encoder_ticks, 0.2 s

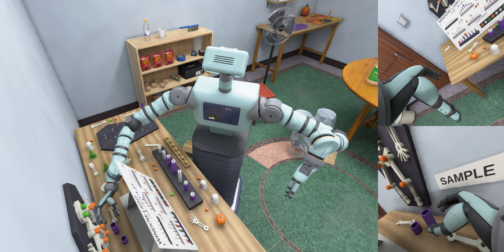R joints 41 59 -41 70 121 -4 24, 673 -351 65, 53 75 -40, 82 -57 1, 43, tips 12 11 105, 20 67 106, 6 67 106. L joints 16 76 21 124 117 -101 43, 420 350 251, 0 0 -100, -91 42 0, 81, tips 13 10 103, 18 -89 104, 3 -90 105. Torso joints 210. Base. Camera 981 124 957, -72 -25 -65, -31 95 -2
2510,2718,1576,2845,3430,2004,2318,43,12,11,105,20,67,106,6,67,106,2236,2915,2288,3462,3380,894,2537,81,13,10,103,18,-89,104,3,-90,105,210,0,0,2048

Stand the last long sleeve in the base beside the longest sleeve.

2511,2719,1573,2846,3429,2005,2319,44,12,11,105,20,68,106,6,67,106,2236,2915,2288,3462,3380,894,2537,81,13,10,103,18,-89,104,3,-90,105,210,0,0,2048
